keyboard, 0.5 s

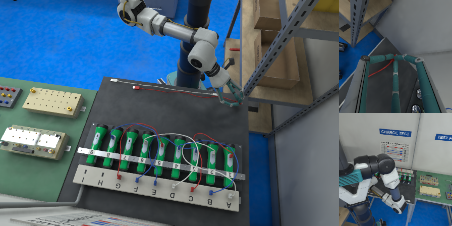R 307 759 408, 66 70 -27, -1 -35 -94, 4, tips 0 -12 199, 1 0 198, -10 6 200. Base. Camera 1594, 0 91 42, 100 0 0

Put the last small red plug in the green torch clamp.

> a42 r7 s42 e21 x4 thumb 0 1 0 index -2 -1 -1 middle 3 -1 -1
